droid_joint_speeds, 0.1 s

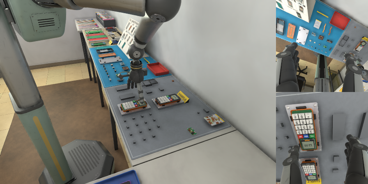R joints 86 62 -123 122 -58 -21 75, 356 -308 58, 1 0 -100, 34 94 0, 126, tips 0 -75 146, 23 74 146, 0 73 147, -23 74 147. L joints 130 4 -125 74 -72 46 -115, 596 52 429, 0 0 -100, 0 -100 0, 126, tips 0 76 145, 23 -74 147, 0 -74 147, -23 -74 147. Torso joints 883. Base. Camera -113 -866 557, 54 63 -56, 76 -65 0

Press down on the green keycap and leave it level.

[-0.13, 0.61, 0.08, 0.15, 0.01, -0.10, -0.50, 0.00, 0.000, 0.000, 0.000, 0.000, 0.000, 0.000, 0.000, 0.000, 0.000, 0.000, 0.000, 0.000, 0.01, 0.00, 0.00, 0.00, 0.00, 0.00, 0.00, 0.00, 0.000, 0.000, 0.000, 0.000, 0.000, 0.000, 0.000, 0.000, 0.000, 0.000, 0.000, 0.000, -0.002, 0.000, 0.000, 0.00]
